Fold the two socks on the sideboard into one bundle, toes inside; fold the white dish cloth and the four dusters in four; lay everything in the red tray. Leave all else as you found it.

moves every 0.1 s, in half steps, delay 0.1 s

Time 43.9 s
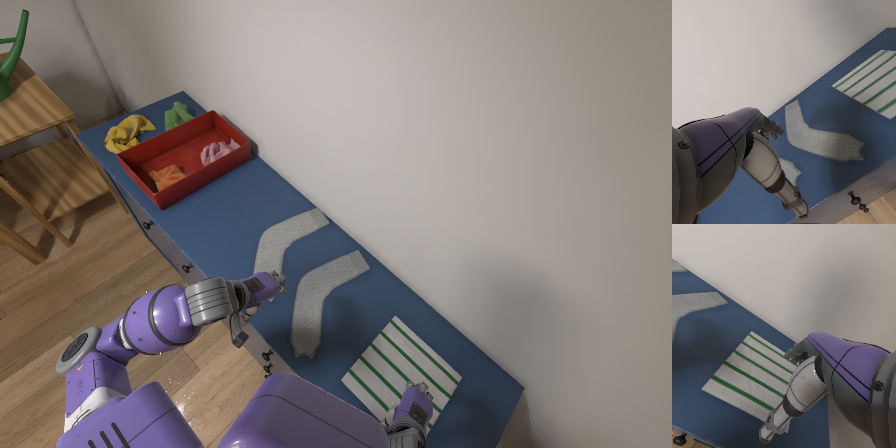C557 R572697263500600500570500571096t515488623i521606624m504606625r487607622e591682187 L495695316500600500430500429096t515512623i521394624m504394625r487393622e418688282

hold
R500510500e493518502 L500508500
R498526499499500502500e482552508 L500526500499500502500e485502508
R498544499497500503500e478582516 L499556502493500505500e480510514
R498552499e480588517 L496582499491500508500e486530507
R500552500e502562510 L494596495491500511500e494546495
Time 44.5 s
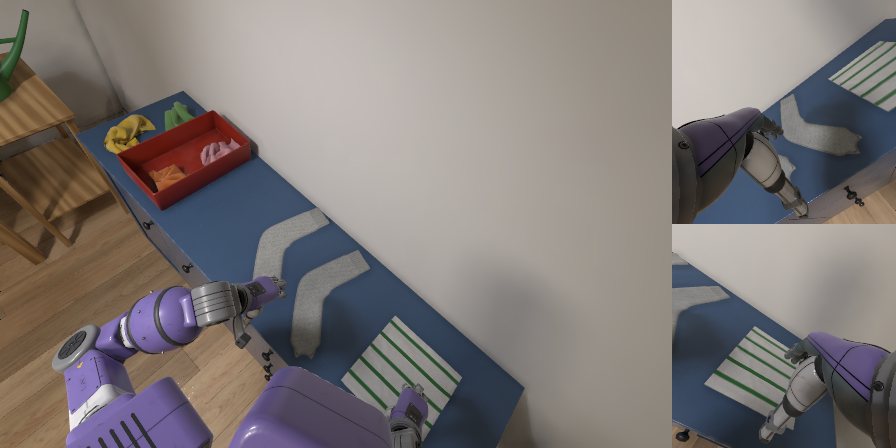C557 R572705262498600499570502571096t515488623i521606624m504606625r487607622e588692188 L495705315497600496430495429096t515512623i521394624m504394625r487393622e415690283

R500546500e523536507 L495588493492500509500e498548493
R502538501501500498500e533520508 L495574493492500506500e498546496
R502532501e532518509 L494562495493500505500e498542499
R502528501501500498500e526520512 L494554495495500506500e500540503
R502516501e521518516 L497534497e501532508
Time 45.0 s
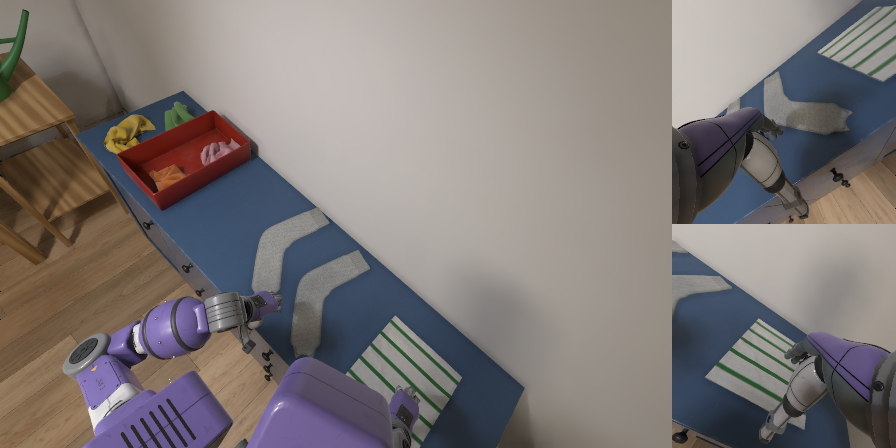C557 R572716262499600499570501571096t515488623i521606624m504606625r487607622e593703190 L493726313490599489430485430096t515512623i521394624m504394625r487393622e414702282

R500502500e512506510
hold
hold
R500504500500500500500
hold
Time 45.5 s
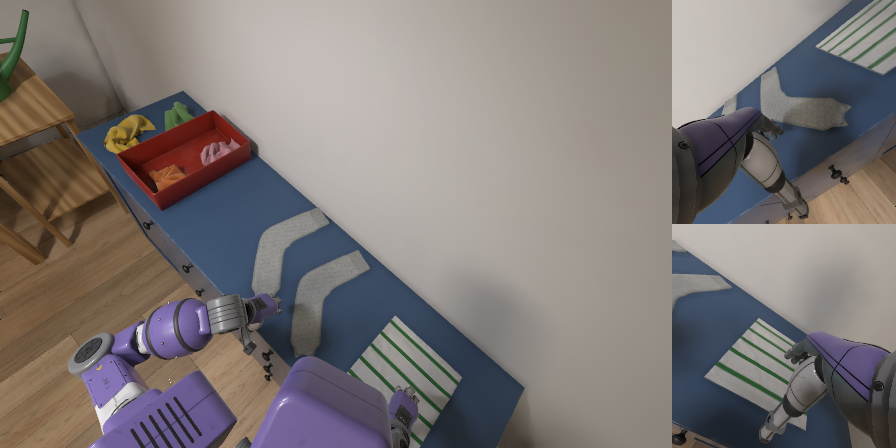C557 R572717263500600500570500571096t515488623i521606624m504606625r487607622e595705193 L493729313489599489431484430096t515512623i521394624m504394625r487393622e414706283

L500502500
B500502499
B500506499
B500509498
B500513497
B500516496
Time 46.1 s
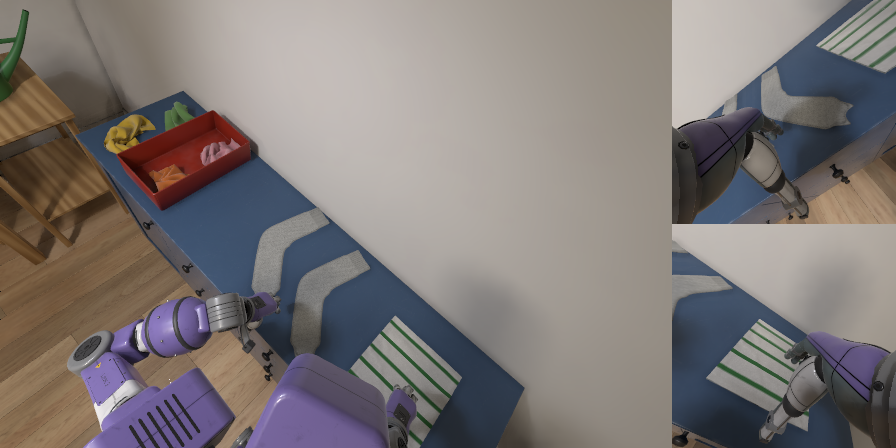C557 R571717264500600500571500571096t515488623i521606624m504606625r487607622e593705194 L491729315489599489430484430096t515512623i521394624m504394625r487393622e412706286

B500519495
B499521494
B499524494
B500527493
B500529493
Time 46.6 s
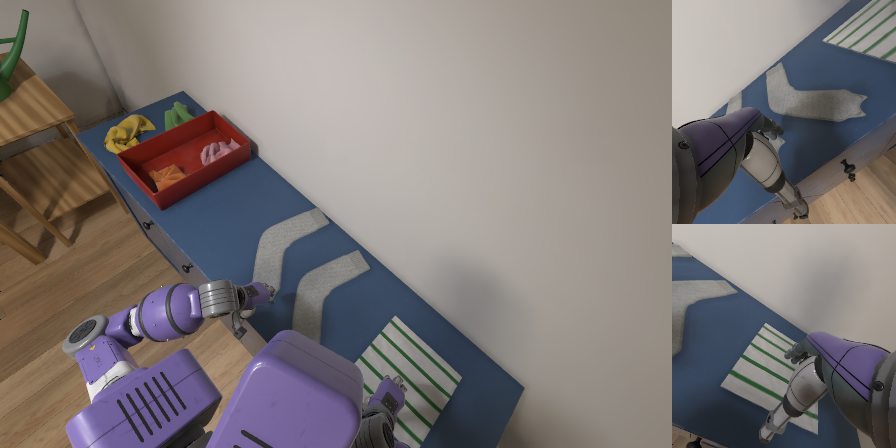C557 R565717269500600500572500569096t515488623i521606624m504606625r487607622e586705199 L486729322488599489429484431096t515512623i521394624m504394625r487393622e407706294

B500531492
B500533492
B500534491
B499536491
B499537490
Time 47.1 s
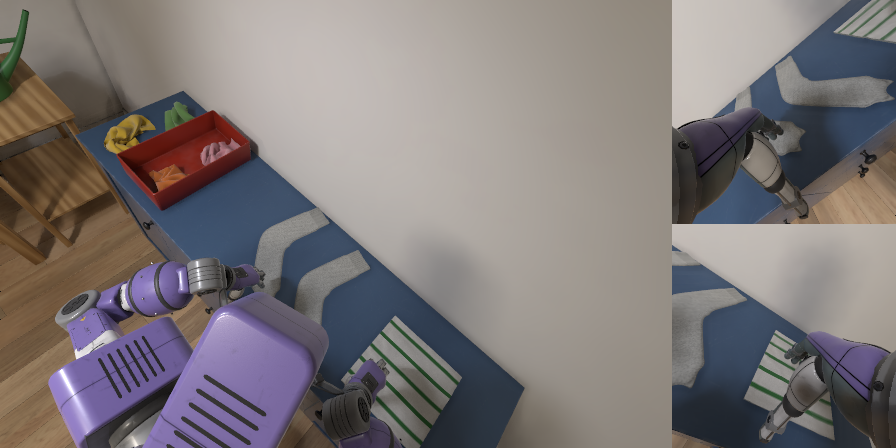C557 R553717280500600500574500567096t515488623i521606624m504606625r487607622e571705210 L477729336488599489427484434096t515512623i521394624m504394625r487393622e395706312

B500538490
B500539490
B500539490
B500539490
B499538491
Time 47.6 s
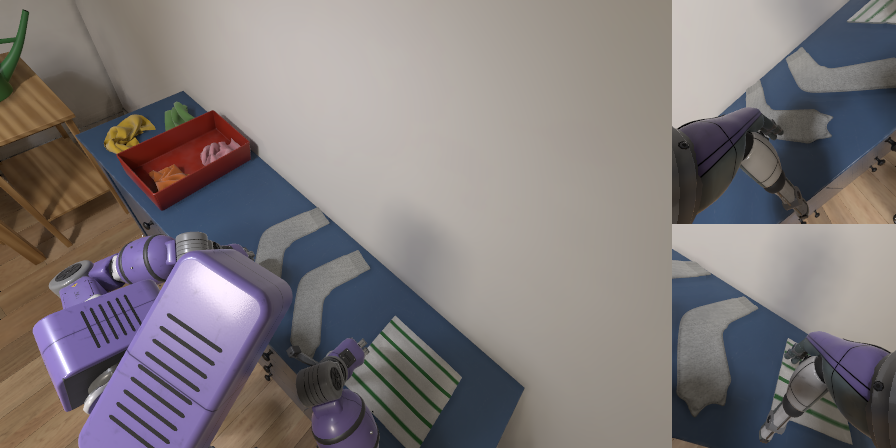C557 R542717292500600500577500564096t515488623i521606624m504606625r487607622e559705220 L468729349488599490424484436096t515512623i521394624m504394625r487393622e387706327

B499538491
B500537491
B500536491
B500535491
B500534491
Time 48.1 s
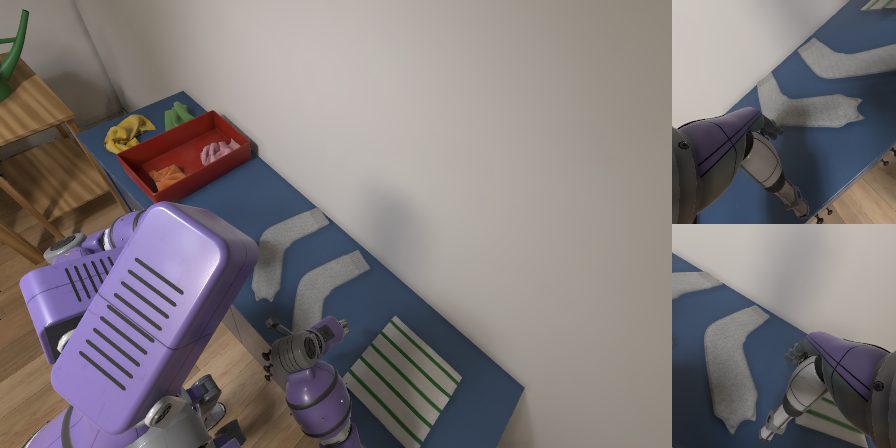C557 R531717304500600500579500562096t515488623i521606624m504606625r487607622e545705231 L458729364487599490422484439096t515512623i521394624m504394625r487393622e377706344

B499532492
B499529493
B500526493
B500524493
B500522494
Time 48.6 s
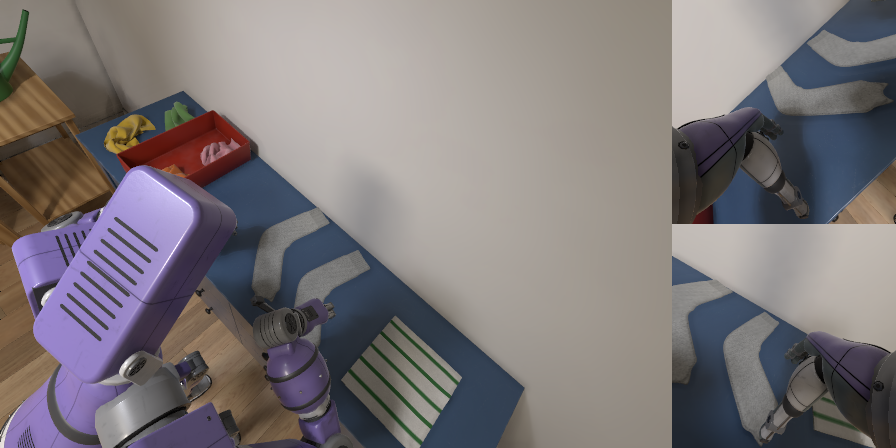C557 R521717315500600500581500559096t515488623i521606624m504606625r487607622e532705243 L451729378487599490420484442096t515512623i521394624m504394625r487393622e368706362

B500519495
B500516496
B500513497
B500509498
B500506499
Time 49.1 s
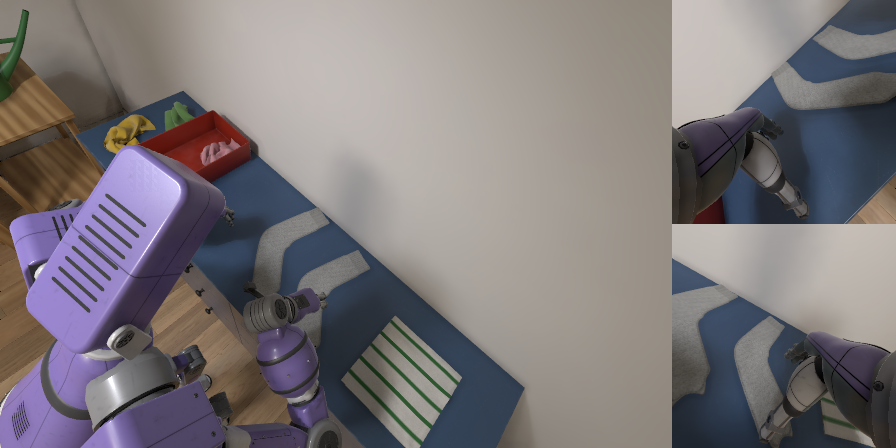C557 R517717321500600500582500558096t515488623i521606624m504606625r487607622e527705248 L447729385487599491419484443096t515512623i521394624m504394625r487393622e365706369

hold
hold
hold
R491506511500488500500t500504501i500496501m500496500r500496500e507490498 L529500512501500498500t500496501i500504501m500504500r500505500
R480512523500476500500t500510501i500490501m500490500r500490500e514480496 L560500526504502495500t500490501i500510501m500510500r500510500
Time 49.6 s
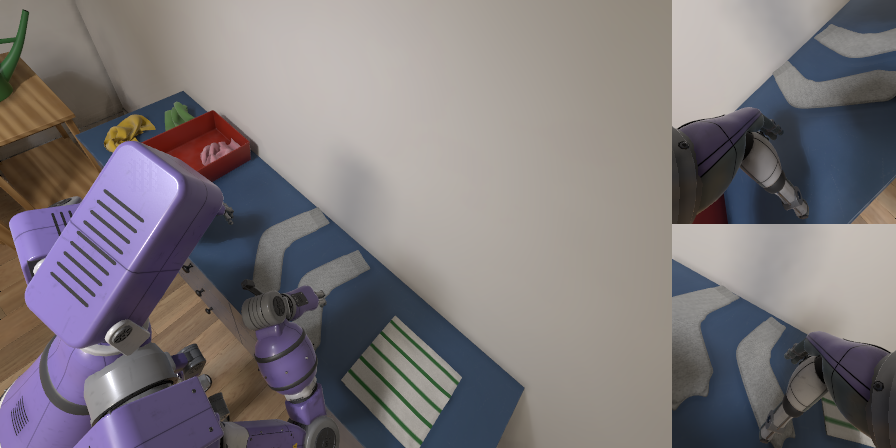C557 R516717322500600500582500558096t515488623i521606624m504606625r487607622e527705249 L447729386487599491419484443096t515512623i521394624m504394625r487393622e364706370

R479514527500470500500t500511501i500488501m500488500r500488500e510486498 L573498532505502494500t500489501i500512501m500512500r500512500
R479514524500470500500t500513500i500488500m500488500r500488500e503496500 L572498530504502493500t500488500i500512500m500512500r500512500
R476512524502472501500t500512500i500489500m500488500r500488500 L570498529504500493500t500488500i500511500m500512500r500512500
R475512526502472501500t500512500i500489500m500488500r500488500 L571498528504500493500t500488500i500511500m500512500r500512500
R476514524500470500500t500513500i500489500m500488500r500488500 L573500529504502493500t500487500i500511500m500512500r500512500
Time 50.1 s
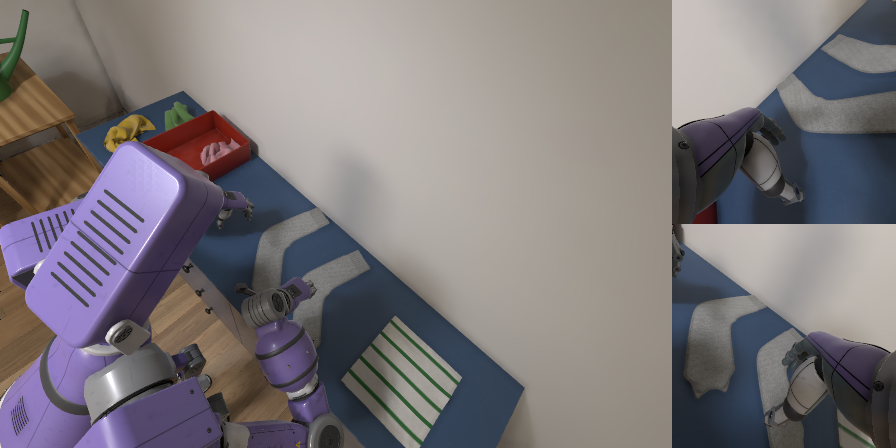C557 R510721329500600500563500578066t515506624i521587626m504588625r488588622e528703249 L467729394492599494418490443067t515494624i521413626m504412625r488412622e383707381

R478514526500470500500t500511500i500489500m500488500r500489500 L572500530504502493500t500488500i500511500m500512500r500511500
R476514524502470501500t500508500i500496500m500498500r500495500 L572498530507502492500i500504500m500502500r500505500
R476512524502472501500t500499500i500499500m500499500 L570498529507502492500t500501500i500501500m500501500
R476512524500472500500t500502500i500498500m500498500r500498500 L570498529504502493500t500499500i500502500m500502500r500502500
R478514526500472500500t501510498i500492499m500494499 L569500528504502493500t500491498i500508499m500505499
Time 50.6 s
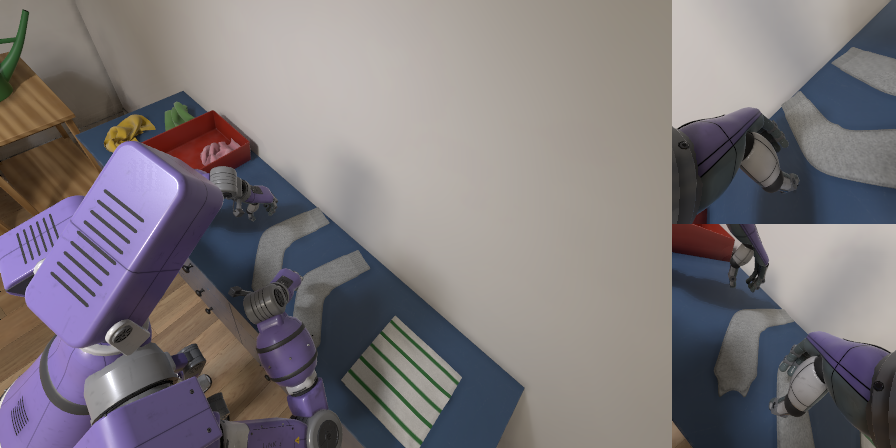C557 R503724336500600500539500592045t515517624i521577626m504578625r488577622e528704252 L486729402497600498417497445046t515483624i521423626m504422625r488423622e401710384

R482518521502478501500t500501500i500498500m500498500e489512506 L563508522t500499500i500502500m500502500
R487520515502486501500t500505499i500497499m500498499 L554514515t500494499i500504499m500502499
R487520512500488500500t499496501i500503500m500500501 L550518512t500503501i500497500m500500501
R488520514500488500500 L548518512i500498500
R487522515500488500500 L549518514
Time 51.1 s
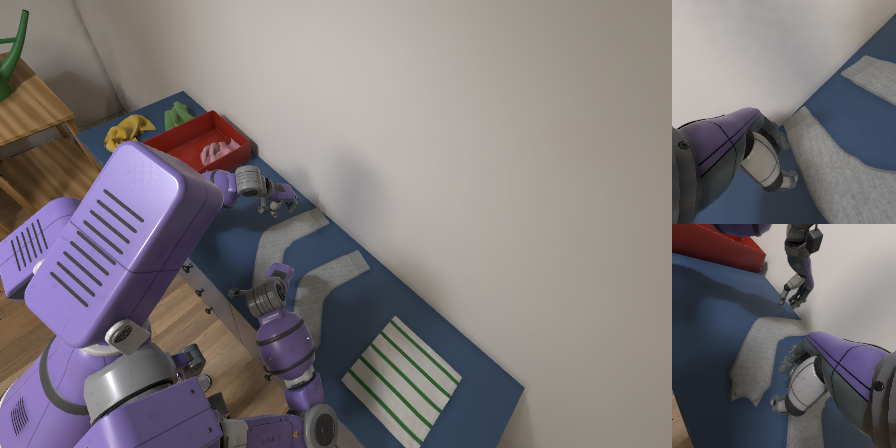C557 R499729340500600500523500597035t515522624i521572625m504574625r488575622e526706253 L501731407499600500416499445036t515477624i521428625m504426625r488425622e412710384

R488522514500490500500 L549516514t500502500
R488520514502490501500 L548516512
R488520514502488501500 L549516511
R487522512500488500500 L550518512
R488520514500488500500 L549516514
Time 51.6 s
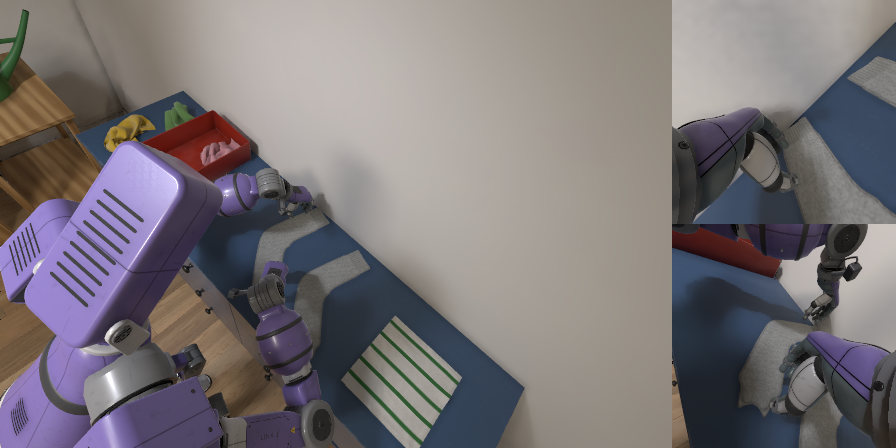C557 R496735344500600500512500599039t515520625i521575625m504574626r488575622e524708255 L514736411499600499416499445040t515481624i521426625m504425626r488425622e425710382

R487520515500488500500 L549516514
R488520514500490500500 L545516512
R493512508 L529510506
hold
Lm500496500r500495500
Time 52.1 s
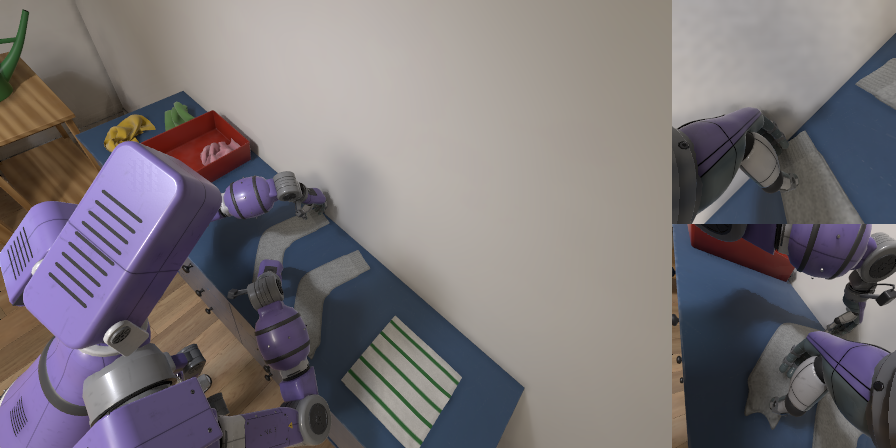C557 R492740347500600500503500600039t515520625i521575625m504574626r488575622e523709257 L525740413500600500417500445039t515481624i521426625m504429626r488429622e435708380

Lm500495500
Lm500493500r500494500
Lm500492500r500493500
R503502503 Lm500491500r500492500
R505502504500498500500 Lm500491500r500492500
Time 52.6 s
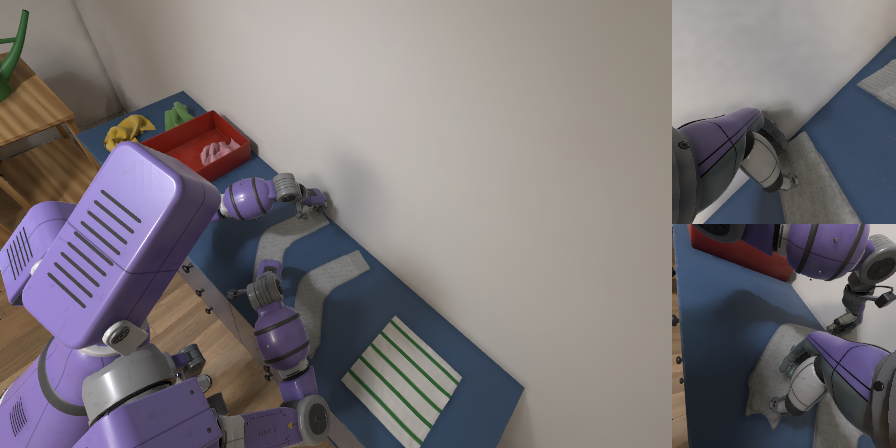C557 R492740347500600500504500600039t515520625i521575625m504574626r488575622e523709257 L525740413501600501417501444038t515481624i521426625m504430625r487428622e435708379

Lm500490500
R504502501 Lr500493500
Lm500490500r500493500
Lm500489501
R503506503 L503500503
R503516503 L494508495m500489501
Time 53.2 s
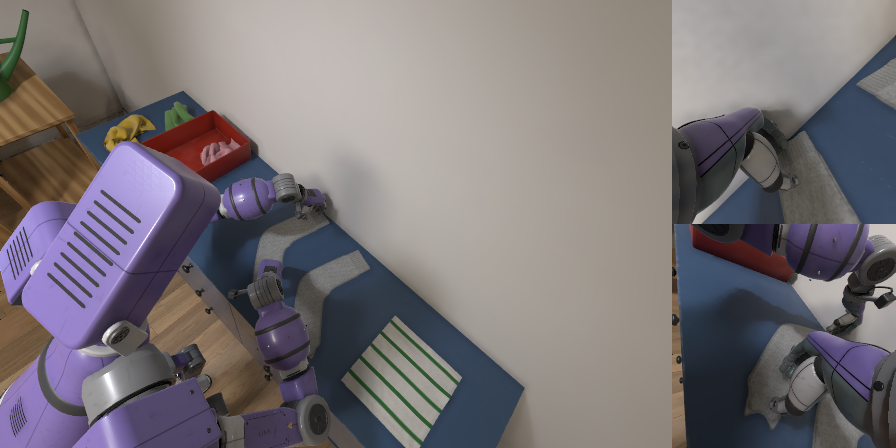C557 R493740347500600500503500600039t515520625i521575625m504574626r488575622e523709257 L525740413501600501417502444040t515481624i521426625m504427625r487425622e434709379

R502520501 L491514492m500491500
R500518500 L494518495r500501500
R500516500 L496518499m500501500r500504500
R500516500 L498518499m500507500r500505500
R500514500 L498514499m500508500
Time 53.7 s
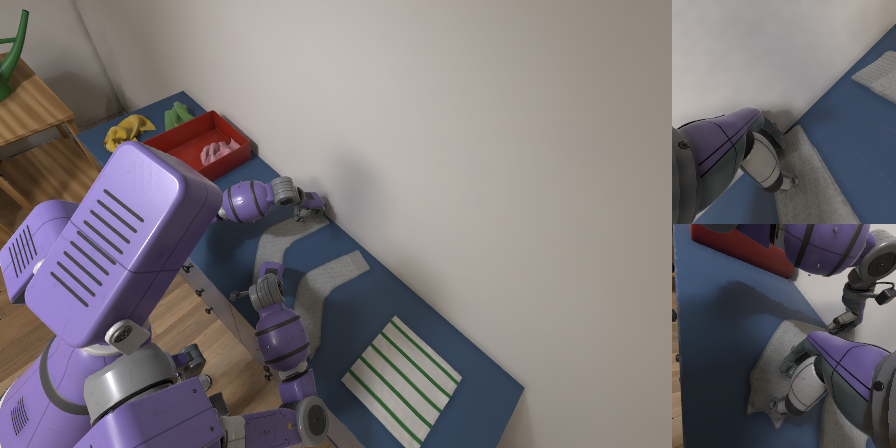C557 R493744348500600500503500600039t515520625i521575625m504574626r488575622e522710256 L523744412500600500416500445044t515481624i521426625m504418625r487422622e432710379

hold
Rm500501500 Lt500495500i500503500m500500499r500504500
L500504500t501488498i500507499m500501499r500504500
Lt501485497i500508498m500502499r500504500
Ri500500501m500501500 L500502500t501491498i500506499r500503500
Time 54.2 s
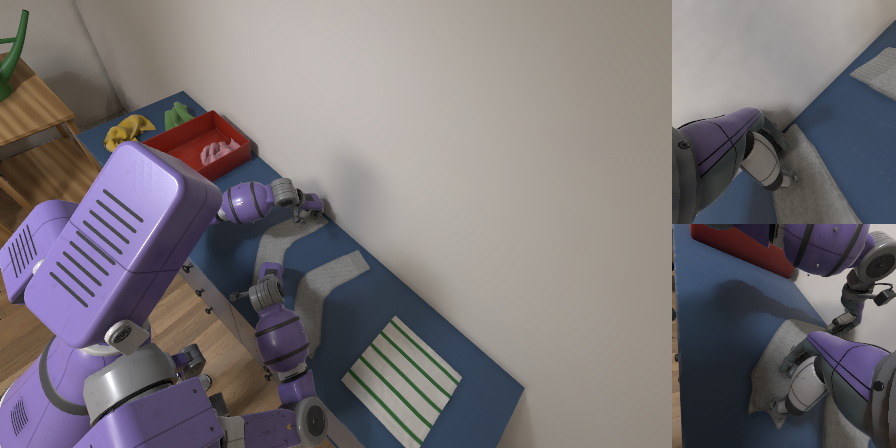C557 R493745348500600500503500600039t515519625i521574625m504574625r488575622e521711255 L523745412500600500416500445032t516474624i521430625m504424624r487428622e432711378

R500506497 L500504500t500498500i500502500m500502500r500503500
R500510497m500502500 L500506500t499503501i500499501m500501501r500503500
R500512500t501500500 L500508500t499504501
Lt499504501r500502500
Rt501500500
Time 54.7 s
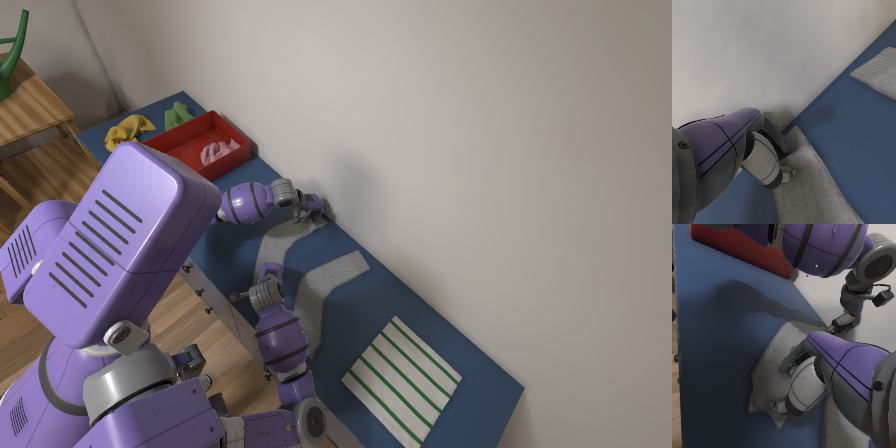C557 R493745348500600501503499600040t515519624i521574626m504575625r488575622e521711255 L523746412500600500416501445026t515471623i521434624m504427625r487433622e432711378

R500512497 Lt500503501i500498501
Ri500498500r500499500 Lt500503501r500501500
R500510497t500505500i500494500m500496501r500495500 L500506500t501494499i500503500m500502500
R500508497 L500504500t502482495i500510498m500506499
R500506497t500505500i500493500m500495500r500495500 Lt503470489i499517495m500510498r500501500
Rt500505500i500493500m500494500r500495500 Lt503473489i499516495m500510498r500502500
Rt500504500i500493500m500495500r500495500 Li500512496m500508498r500504500
Rt500505500i500492499m500495500r500495500 Lt502482492m500506499r500505500
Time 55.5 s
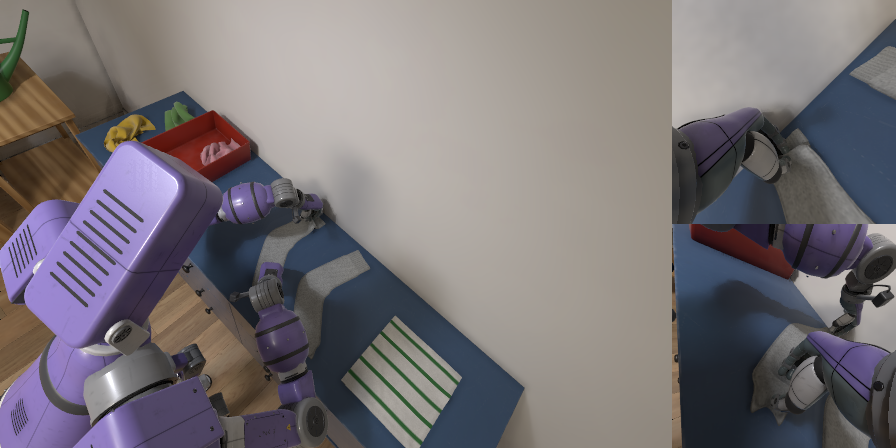C557 R493745348500600501503499600029t515524624i521568626m504569625r488569622e521711255 L523746412500600500416500445002t516456619i520442623m504436623r487435622e432711378

Rt500505500i500492499m500495500r500495500 Lt502482491i500515495m500505499r500505500
Rt500505500i500493499m500495500r500495500 Lt502481490i499516494r500504500
Rt500505500i500494500m500495500r500495500 Lt502480490i498517494m500504499r500503500
Rt500505500i500494500m500495500r500495500 Lr500503500
Rt500505500i500494500m500495500r500495500 Lt502479489i498518493m501504499
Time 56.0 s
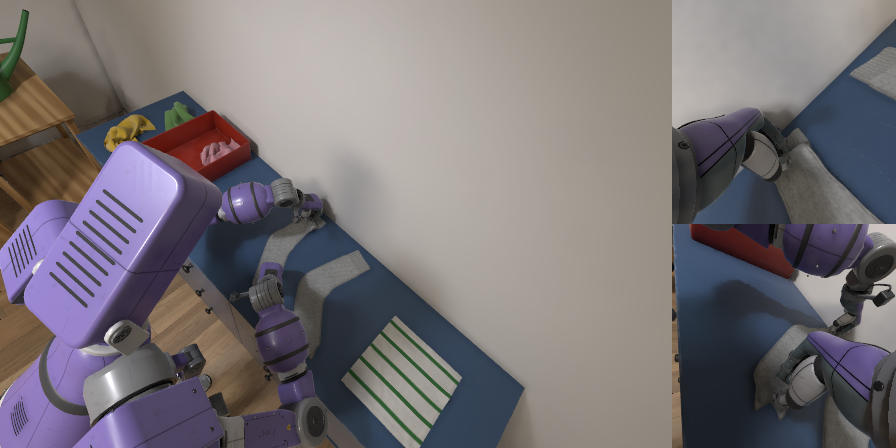C557 R493745348500600501503499600014t515531625i521559626m504561625r488561622e521711255 L523746412500600500416500445000t517454620i522442624m504442622r487441622e432711378

Rt500505500i500493500m500495500r500494500 Li499519492r500502500
Rt500506500i500493499m500495500r500494500 Lt503478489r500502500
Rt500506500i500492498m500495500r500494500 Li500520492m500504499
Rt500506500m500495500r500494500
Rt500508499i500497499m500494500r500495500 Lt504478488m500505499r500501500
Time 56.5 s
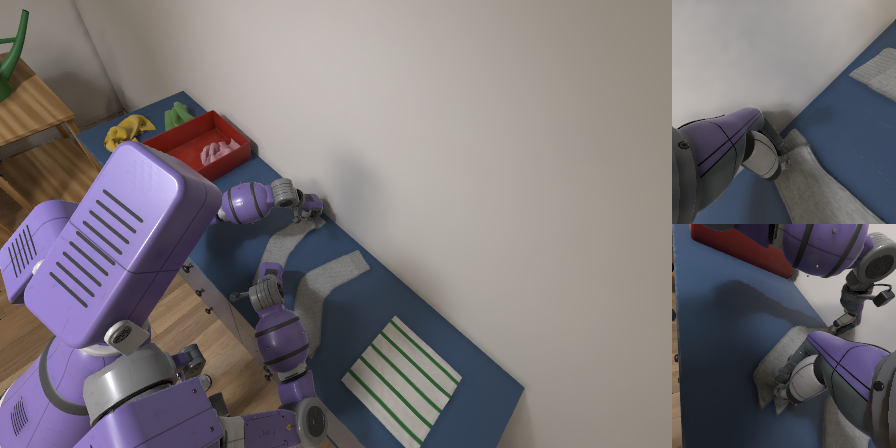C557 R493745348500600501503499600001t515537625i521553626m504554626r488552622e521711255 L523745412500600500416500445000t515454620i518441625m504443622r487445622e432711378

Rt500503499m500494499 Lt504477488i501521492
Rt501511496i499492497m500497498 Lr500501500
Rt502525490i498484494m501493496 Li503521491m500505498r500501500
Rt504537482i498477490m501490494 Lt506476487i504521491r500501500
Rt505539480i498476489m501489494 Li503522491
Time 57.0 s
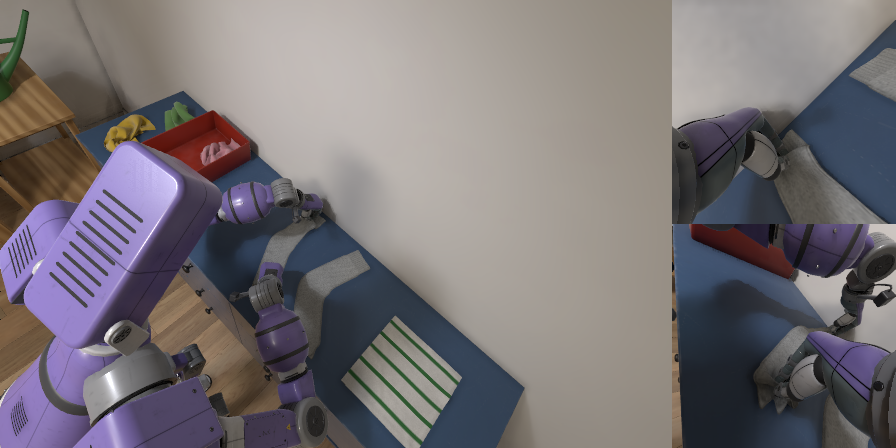C557 R493745348500600500503500600000t515538625i520553626m504552626r488547622e521711255 L523745412500600500416500445000t514454621i517442625m504444623r487446622e432711378

Lt503476487m501505498r500501500
Rt505539480i498477489
hold
hold
hold
R499498504 L494496500
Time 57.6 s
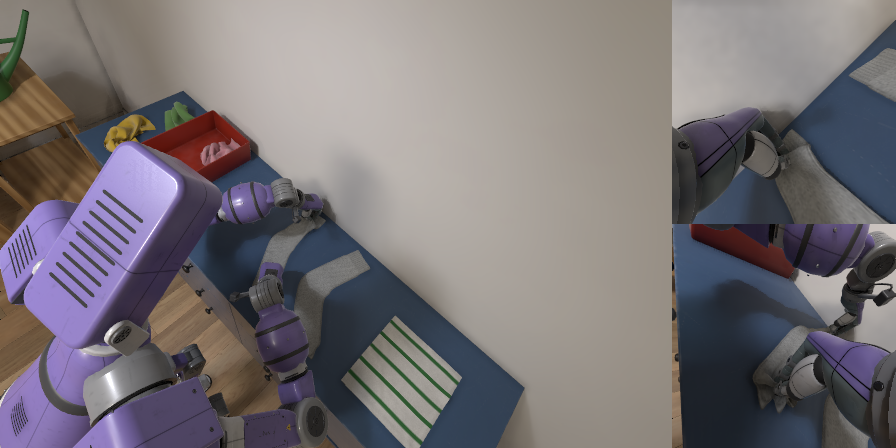C557 R493745348500600500503500600000t515539625i522552626m504550625r488547622e521711255 L523745412500600500416500445000t515454621i517442626m504446622r487447622e432711378

R499488510 L491486498
R499480513 L491480495t504476487r500501500
R499476513 L491476495i502523490
R501476514 L490476494
R501478511 L491476495
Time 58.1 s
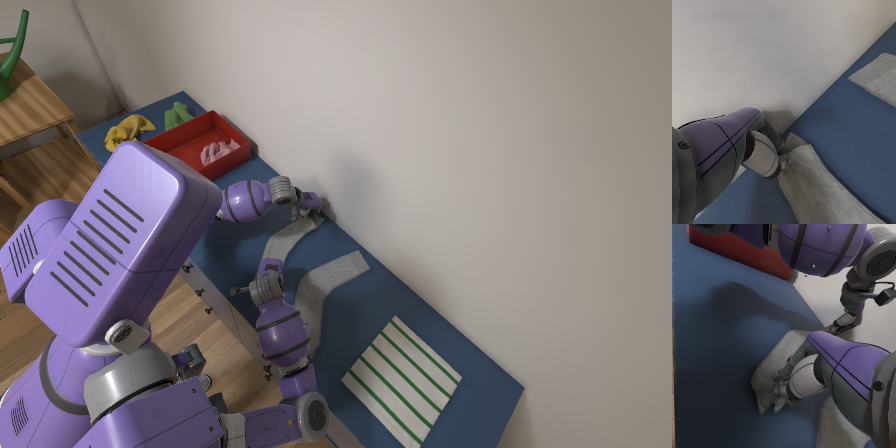C557 R493741350500600500503500600000t515539625i522552626m504550625r488547622e522710259 L521742411500600500416500445000t516453621i519442626m504445623r487448622e431711379

R502474507 L494474495t501476487m500505498
R503468503e512482510 L500468494t501476487
R503466500 L501466493
R504466498 L500464494r500501500
R503466500 L500466494
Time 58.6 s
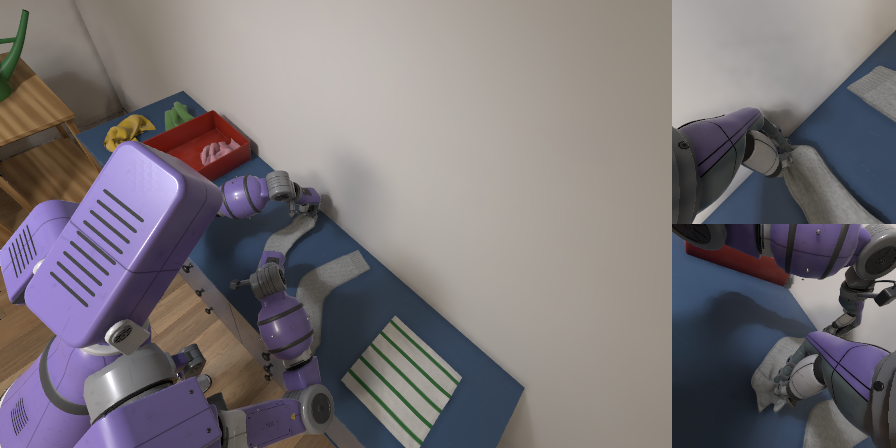C557 R494734352500600500503500600000t515539625i522552626m504550625r488547622e524706262 L520734409500600500416500445000t519453621i525442626m504448622r487448622e430709381

R503466500 L500466494
R501466498 L500466494t501476486
R505468497 L502468491
R514476483 L513476479500498500500
R526488467 L527488465
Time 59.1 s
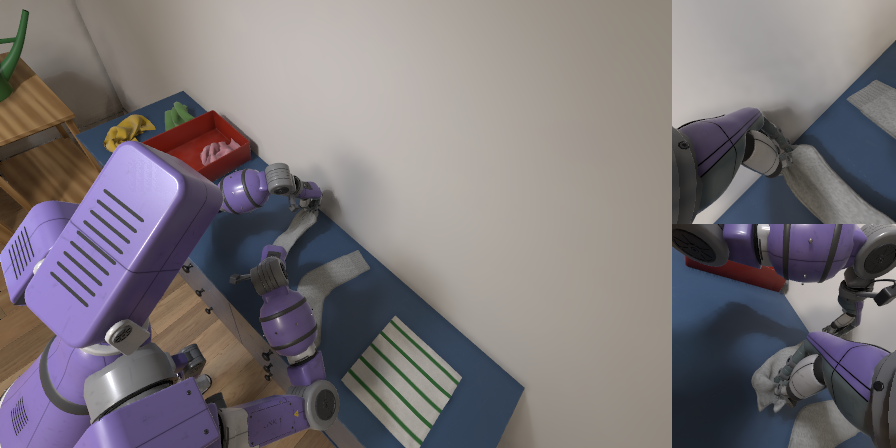C557 R495724351500600500503500600000t515539625i522552626m504550625r488547622e526702264 L520724407500600500416500445000t519453621i525442626m504448622r487449622e432706382

R530490460500498500500 L534492458500498500500
R530492460 L534492458
R530492460500496500500 L533492459500498500500
R528492461 L531492461500496500500
R528492461499498502500 L533492459
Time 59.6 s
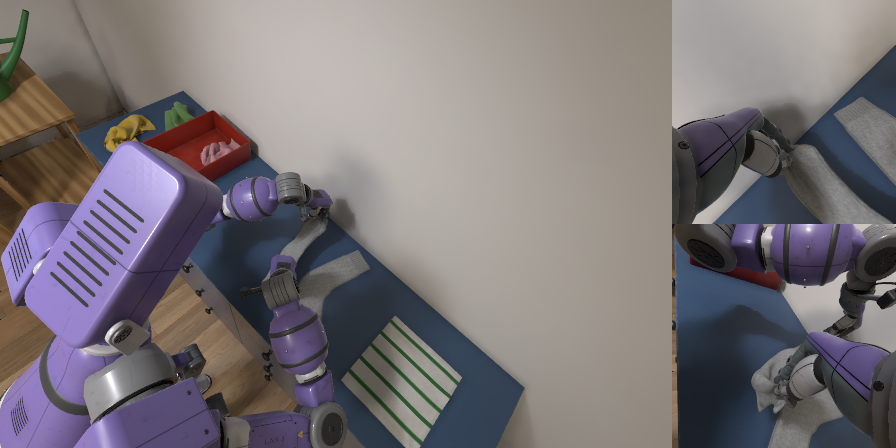C557 R502721341500600500501500600000t515539625i522552626m504550625r488547622e530700253 L528721397500600500417500444000t519453621i525442626m504448622r487449622e441706378

R527494463499498502500 L530492462
R518494476 L518494476
hold
L500500500
hold
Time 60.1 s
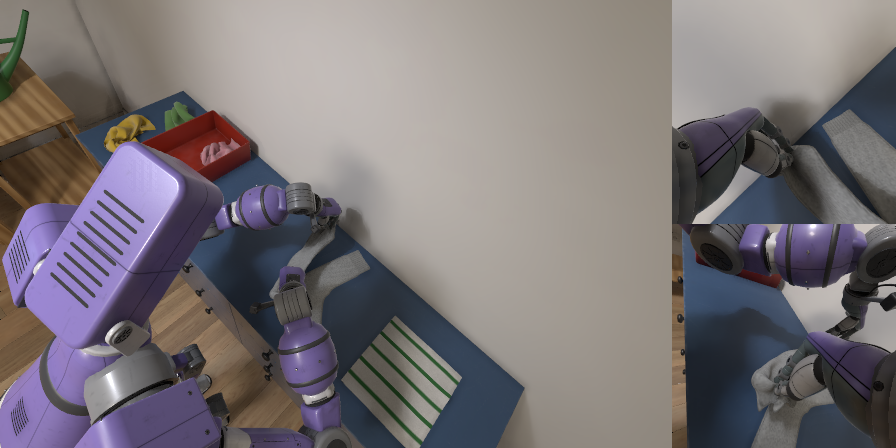C557 R508720334500600500500500600000t515539625i522552626m504550625r488547622e532697244 L534720390500600500418500443000t519453621i525442626m504448622r487449622e447705375

hold
hold
R498500499
hold
hold
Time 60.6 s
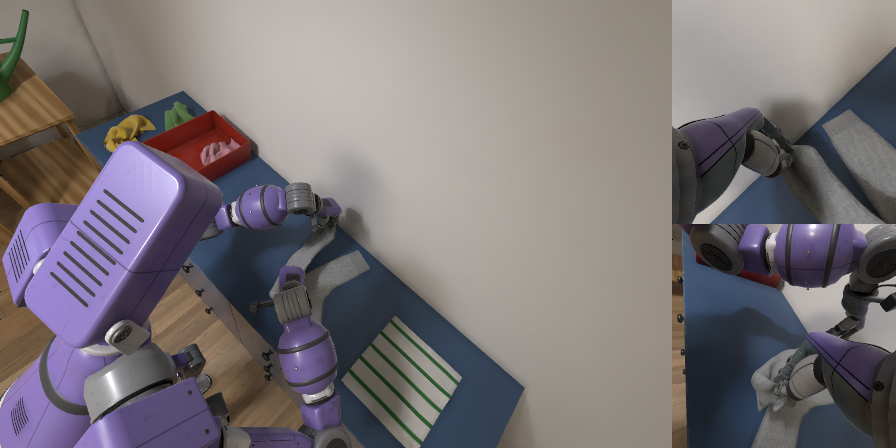C557 R507720334500600500500500600000t515539625i522552626m504550625r488547622e532697244 L534720390500600500418500443000t519453621i525442626m504448622r487449622e447705375

hold
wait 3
R512508489 L515508489
R525518480500502500500 L532518478
R534522474e500494455 L538520472
R534520474500502500500e500492455 L538520472
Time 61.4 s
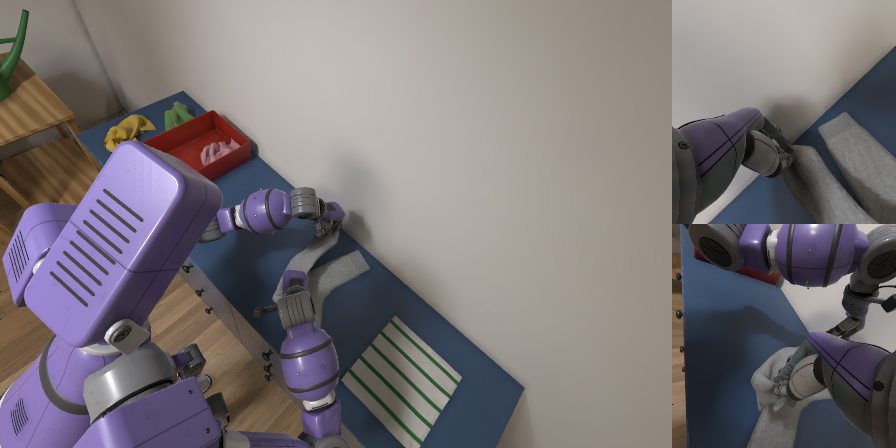C557 R512723330500600500501500600000t515539625i522552626m504550625r488547622e531697238 L540723386500600500418500443000t519453621i525442626m504448622r487449622e451705372

R529520475500502500500e497494461 L535520475
R529520475500502500500 L536520473
R532520475500502500500 L536520473
R531520477500504500500 L535520475
R523520480 L525520480
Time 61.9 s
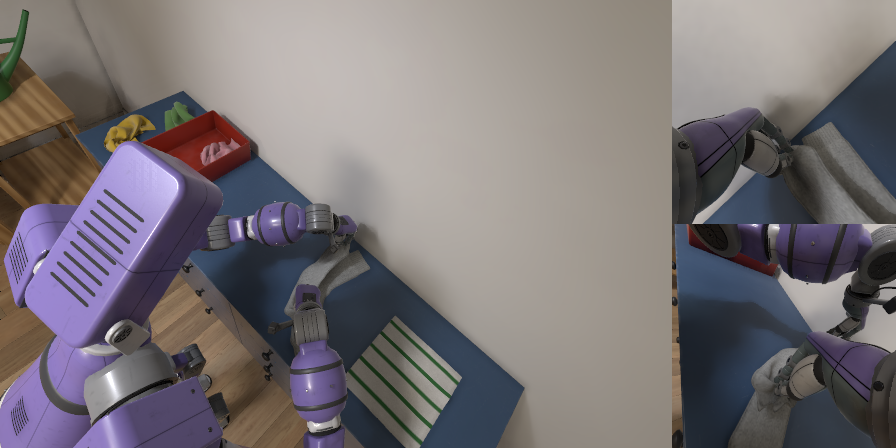C557 R520728324500600500502500600000t515539625i522552626m504550625r488547622e531696229 L549728380500600500418500443000t519453621i525442626m504448622r487449622e457704367

R516520485 L517518486
R513518488500502500500 L512518489
R513520488 L512518489500502500500
R512518489 L512518489
R510518488500502500500 L513516488
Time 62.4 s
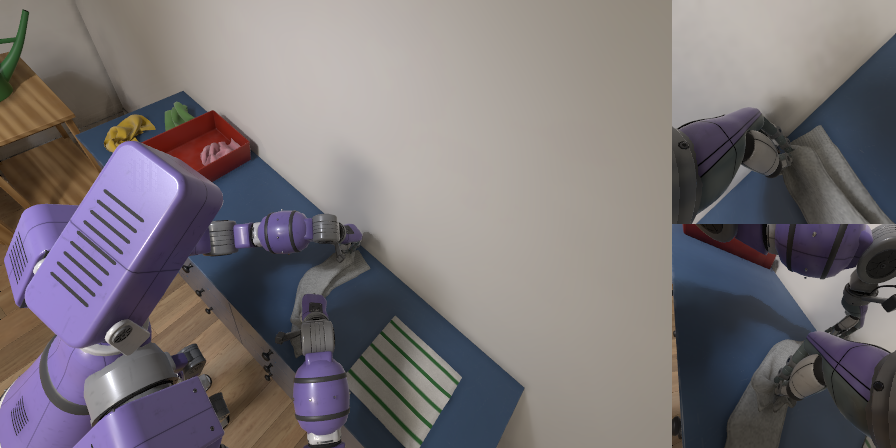C557 R524733320500600500504500600000t515539625i522552626m504550625r488547622e529696223 L553733376500600500418500443000t519453621i525442626m504448622r487449622e460704363

R506518487 L509516487501502498500
R503516487 L505516488
R502514489 L502516489500502500500
R502514489 L503516487
R502516486500502500500 L505516485500502500500
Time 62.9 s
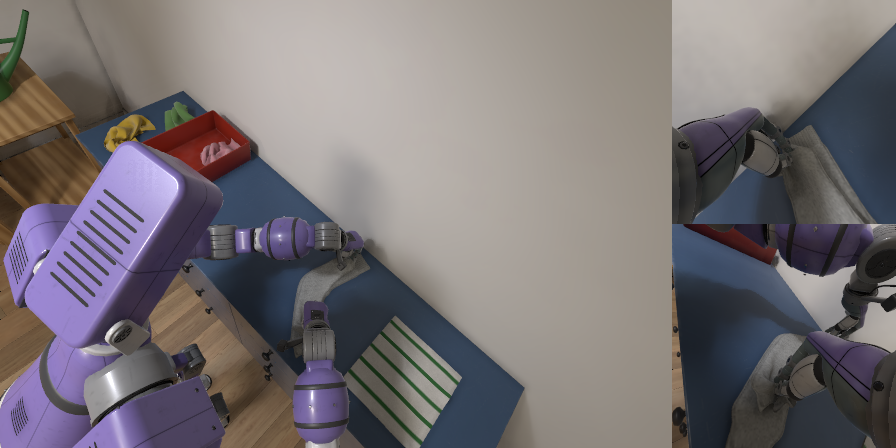C557 R525738317500600500505500600000t515539625i522552626m504550625r488547622e527696218 L555738372500600500417500445000t519453621i525442626m504448622r487449622e461705360

R502516486 L505516485
R501514487 L502516486500502500500
R502514489 L503516487
R503516487 L503516487500502500500
R503516487500502500500 L502516489
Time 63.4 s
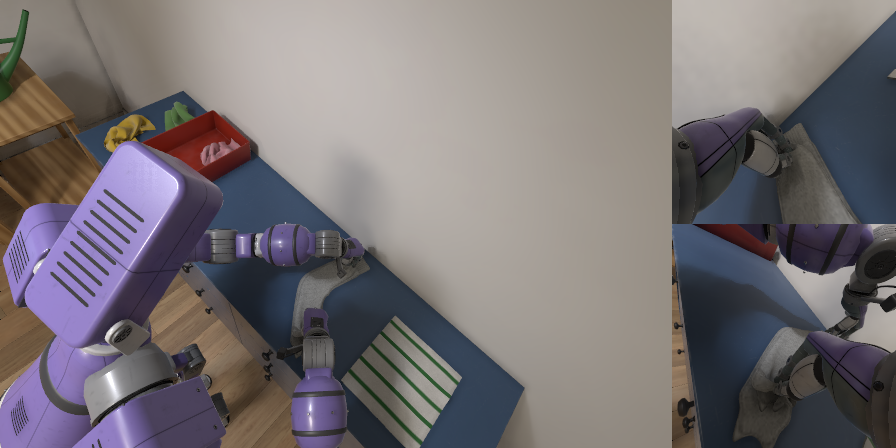C557 R526741313500600500506500600000t515539625i522552626m504550625r488547622e526696215 L556741369500600500416500446000t519453621i525442626m504448622r487449622e461706358

R501508493 L501510493e499500502
hold
hold
L500500500
Ri497477489 Lt500476487i495523490
R500500497t503525488i498488495m500499498r499507501 L502500501t499488494i496514494m500496501r500493501
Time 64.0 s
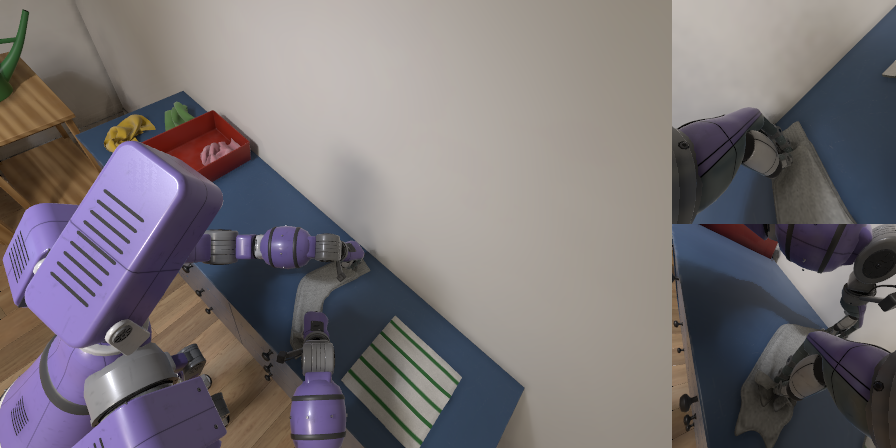C557 R526743312500600500507500600000t515539625i522552626m504550625r488547622e525695214 L556743367500600500416500446000t519453621i525442626m504448622r487449622e461706357

R500500494t500499498i499508500m500515501r499521502 L503500503t497512502i498496499m500485503r500485501
R500502494t500478500i500521500m500520501r499530501 L506500502t498529503i499484499m500476503r500476501
R500502494t500474500i500524499m500524500r500519499 L506500502t498533503i499481499m500479502r500482499
Ri500519499m500515500r501507498 L505500504t499523502i499485500r500489499
R498498496t500492499i500508499r501504498 L505500504t500509500r500495499
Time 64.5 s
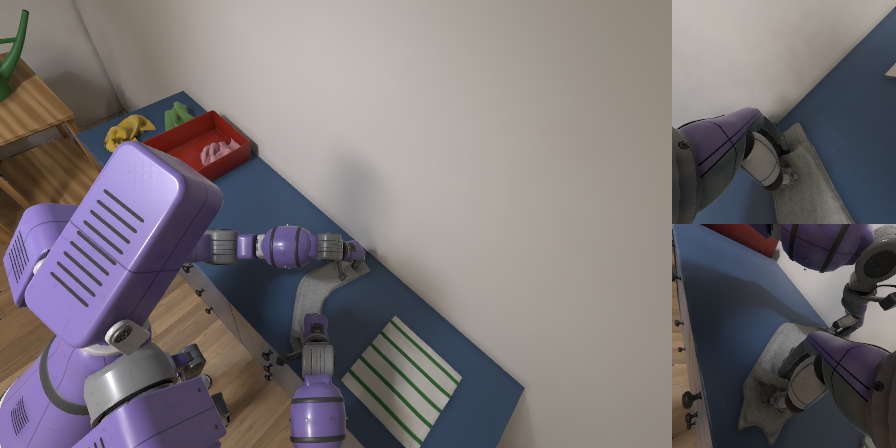C557 R526743311500600500507500600037t515520625i521573626m504573625r487574623e524695212 L557743368500600500416500446039t515480624i521426625m504425625r487426622e462706357

R500500494i500501500 L506500502t500501500i500499500
R500500494 L506500502
R500500494 L506500502
R500500494 L505500504
R500502494 L505502504
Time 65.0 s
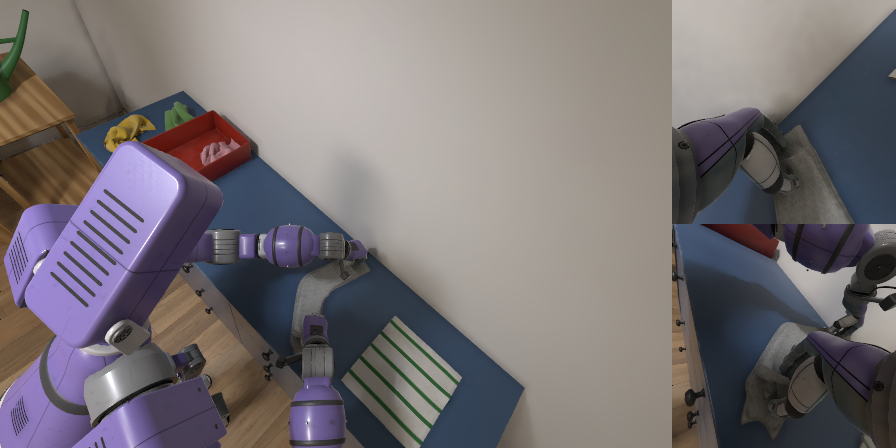C557 R526743309500600500507500600045t515516624i521577626m504577625r487577621e524694211 L559743369500600500416500446046t515484624i521423625m504423625r487422622e463704357

R500502494 L505502504
R500500494 L504500501
R500500494 L503500503
R500502494 L505500504
R500502494 L505500504
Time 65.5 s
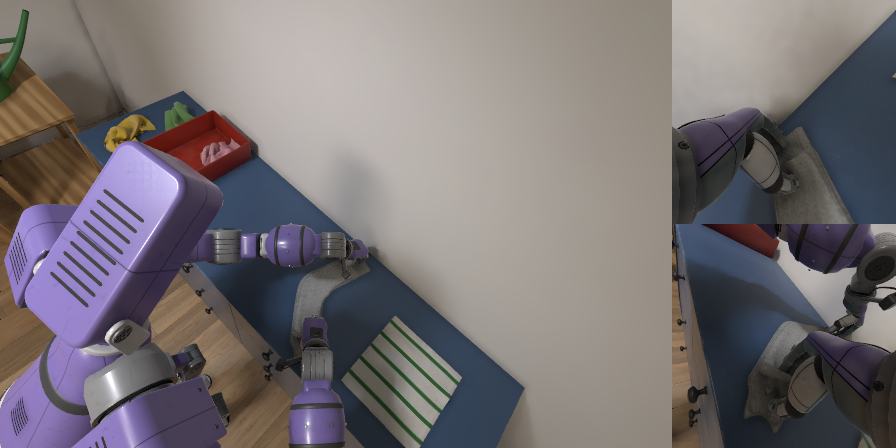C557 R526743308500600500507500600045t515516624i521577626m504577625r487577621e524693209 L560744370500600500416500446046t515483624i521423625m504423625r487422622e464703357

R500500494 L506500502
R501498496 L506498502
R500492497 L502488501
R500484500 L497480497
R500480500 L497474497
